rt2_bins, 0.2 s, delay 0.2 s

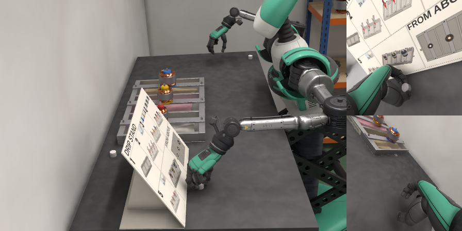R 319 -546 86, 2 -2 -100, 95 30 1, 42, tips 15 18 124, 23 76 126, 6 76 125, -10 40 66, -21 39 60. L 496 537 16, 0 -1 -100, -95 -30 0, 16, tips 16 -31 124, 23 -63 125, 6 -62 124, -10 -42 56, -22 -42 51. Base. Camera 539 1632 845, 2 -89 -46, -100 1 -7

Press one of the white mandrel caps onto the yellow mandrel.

0 128 128 128 128 128 128 142 128 128 128 128 128 128 128 128 128 128 128 128 128 128 128 126 128 134 128 128 128 251 128 128 128 128 128 128 128 128 128 128 128 128 128 128 128 128 128 128
